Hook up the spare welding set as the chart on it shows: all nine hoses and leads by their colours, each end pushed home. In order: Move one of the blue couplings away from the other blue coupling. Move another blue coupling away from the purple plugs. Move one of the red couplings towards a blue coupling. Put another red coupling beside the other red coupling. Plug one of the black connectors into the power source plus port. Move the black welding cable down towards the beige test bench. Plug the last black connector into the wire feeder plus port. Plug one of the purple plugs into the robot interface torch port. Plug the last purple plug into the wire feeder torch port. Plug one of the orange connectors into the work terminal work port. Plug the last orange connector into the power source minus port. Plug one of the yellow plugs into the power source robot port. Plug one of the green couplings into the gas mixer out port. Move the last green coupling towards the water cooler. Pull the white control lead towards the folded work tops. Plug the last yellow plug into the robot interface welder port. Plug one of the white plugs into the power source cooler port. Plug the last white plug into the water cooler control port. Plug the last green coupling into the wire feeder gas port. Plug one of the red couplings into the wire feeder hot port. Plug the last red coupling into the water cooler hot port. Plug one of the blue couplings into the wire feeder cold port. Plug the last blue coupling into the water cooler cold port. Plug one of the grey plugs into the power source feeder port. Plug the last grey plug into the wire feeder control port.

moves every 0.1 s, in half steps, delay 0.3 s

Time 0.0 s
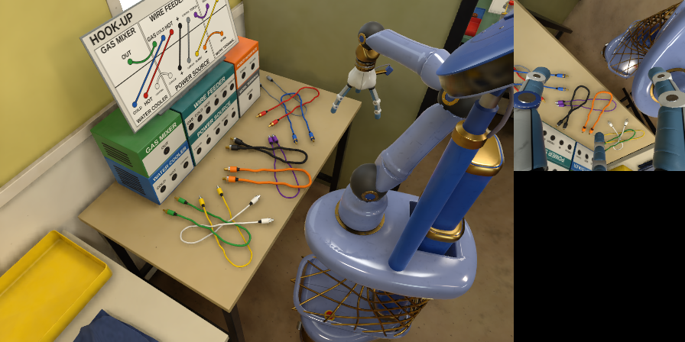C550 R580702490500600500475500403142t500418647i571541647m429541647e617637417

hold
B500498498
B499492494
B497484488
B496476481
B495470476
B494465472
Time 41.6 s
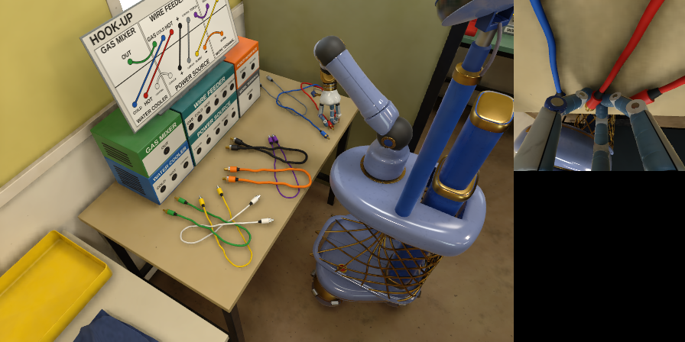C550 R575774548509593465597500524008t500481650i505507645m495507645e556663509

Rt500490496i508506500m492506500
Rt500485497i502501501m497501501
Rt500481500i499497502m501497502
Rt500487501i497495501m502495501
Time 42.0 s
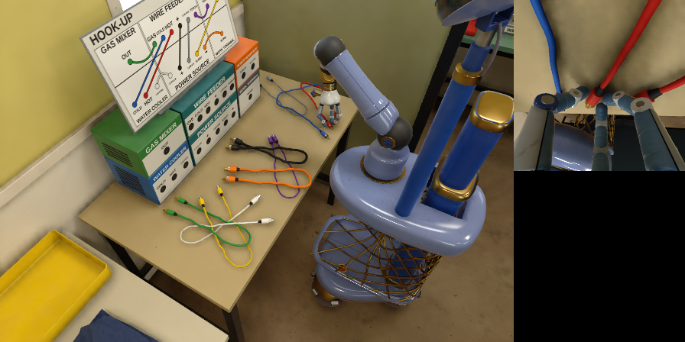C550 R574774548509593465597500524017t500474648i509508644m492509644e556662509

Rt500495501i498496501m502496501
Rt500501501
hold
hold
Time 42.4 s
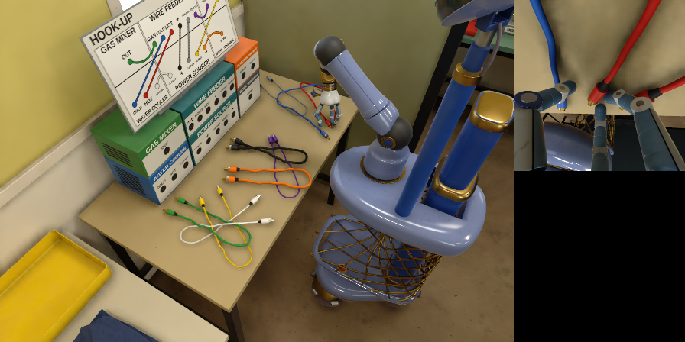C550 R574774548509593465597500524032t500455646i511508646m489508646e556662509

hold
R500476500
R496452500500502500500
R481452492498512500500
R461462484496524500500
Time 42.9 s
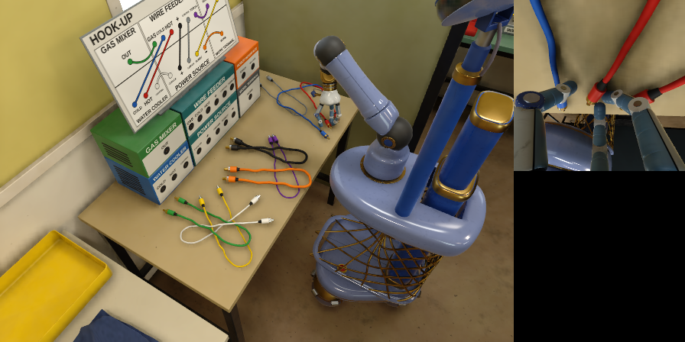C550 R574774548509593465597500524029t500456647i510507647m490507646e556662509

R440478478494534499500
R427492470494544499500
R419498467492548501500
R419498467492548501500
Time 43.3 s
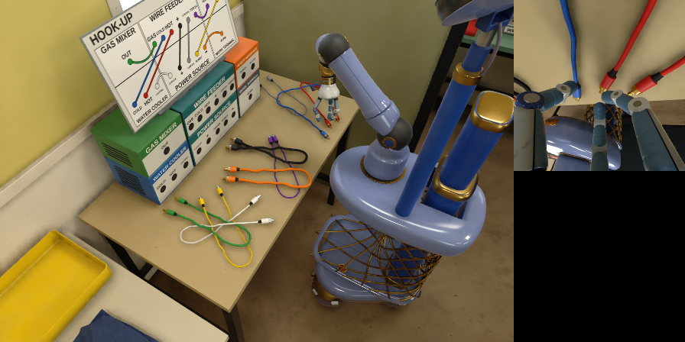C550 R570764547505593464599500515029t500456647i510506647m490506646e557657504

R421498468494548501500
R421498468494548503500e487496472
R419498467494548503500e487496470
R419498467494548503500e491492467
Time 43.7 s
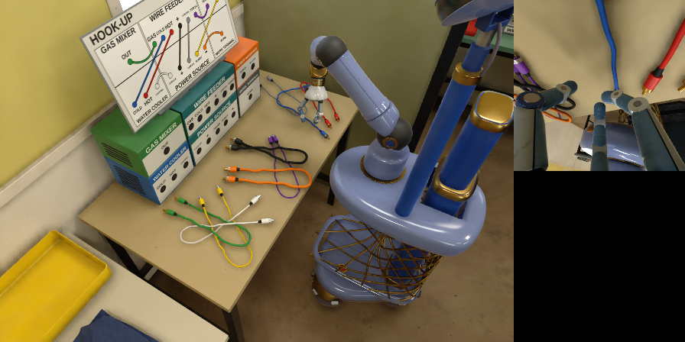C550 R552763540492591460598500481029t500456647i510506647m490506646e555657500

R419498465495550506500e496490465
R421498466495550506500
R421498466495548506500
R419498467495548506500
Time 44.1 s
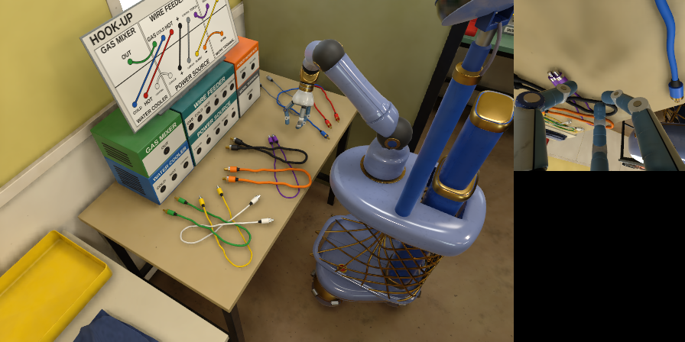C550 R534762533477589461585499447029t500456647i510506647m490506646e552656493

R419496465497548506500
R419496465497548506500
R421498466497548506500
R419498465499548508500e498494445
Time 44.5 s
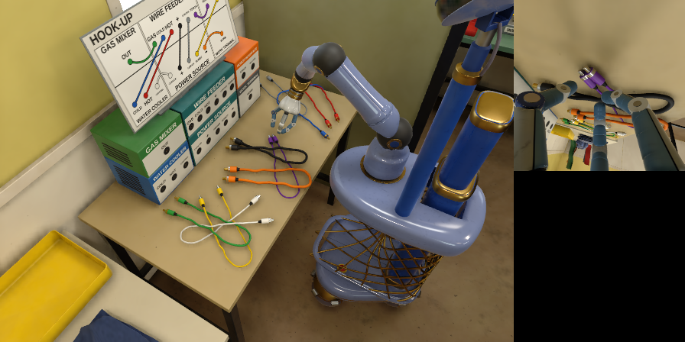C550 R516762526461587470560499420029t500456647i510506647m490506646e551654485

R419498463501548508500
R417498463501550506500
R417496465499550506500
R419496465501548506500
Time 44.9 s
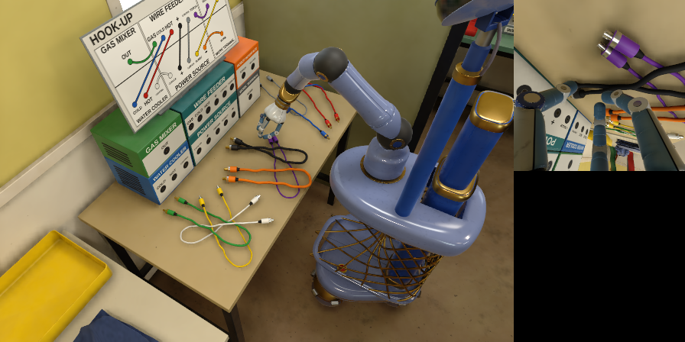C550 R498762519449584484528499404029t500456647i510506647m490506646e551652474

R429498468501542506500
R442498474501534506500
R467498487504520504500
hold
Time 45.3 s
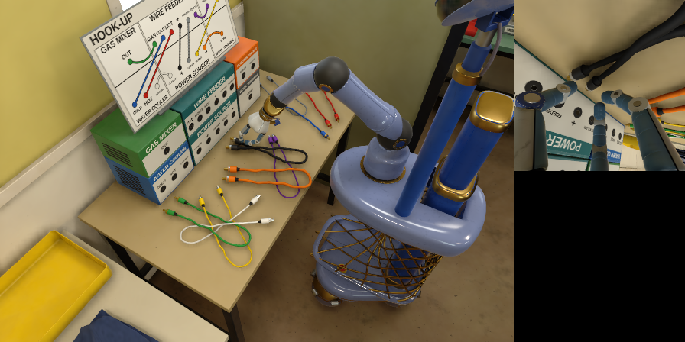C550 R480761512443582504492499400029t500456647i510506647m490506646e550653462

hold
hold
hold
hold
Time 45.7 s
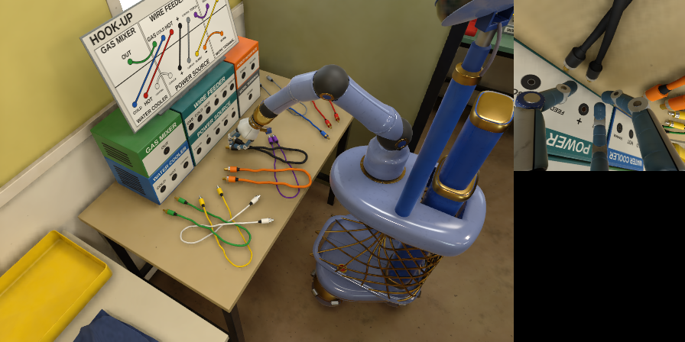C550 R472761509443581514476500403029t500456647i510506647m490506646e549654457

R491518505500494500500
R483536506500488498500e465536506
R479544506498484498500e463542508
R483544506500486500500
R493538505
